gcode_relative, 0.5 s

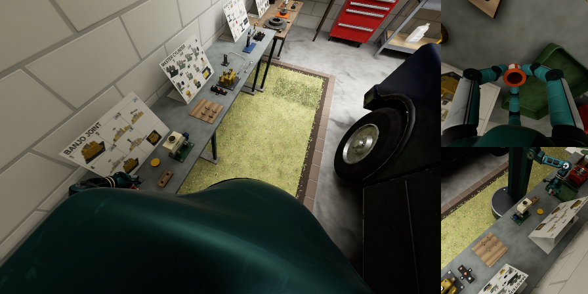R 53 483 72, -1 0 -100, -100 -3 1, 29, tips 0 -23 152, 19 11 152, -20 11 152. Base. Camera 89 29 801, 44 21 -87, 43 -90 0

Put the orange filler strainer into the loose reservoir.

G91 G1 X74.5 Y-15.3 Z85.4 A17.0 B-3.0 C0.6 S14.0
